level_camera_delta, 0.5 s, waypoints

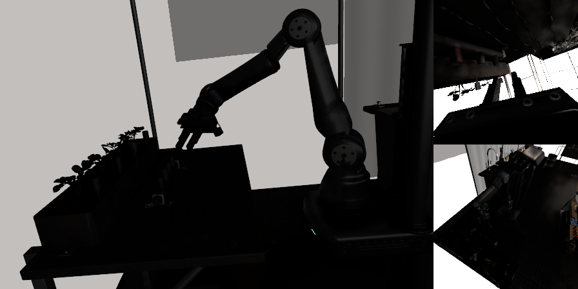R -116 226 834, -40 50 -76, 88 -2 -48, 27. Base. Camera 348, -3 27 96, 99 11 0

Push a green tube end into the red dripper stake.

R505538311508463499500 B500500500
